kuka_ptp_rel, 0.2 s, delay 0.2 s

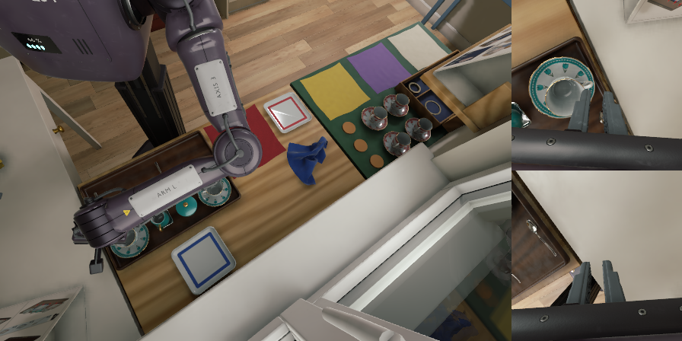R joints 42 85 -70 112 -57 5 113, 347 -319 158, 0 35 -94, 1 -94 -35, 14. L joints 60 26 -84 91 -60 -24 144, 467 -16 133, 15 -31 -94, 2 -95 31, 15. Torso joints 855. Base. Camera 524 321 886, -35 11 -93, 1 99 12

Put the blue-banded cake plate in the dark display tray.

L: PTP_REL {A1 2.26, A2 1.41, A3 -1.12, A4 -0.30, A5 -1.68, A6 4.05, A7 0.96}
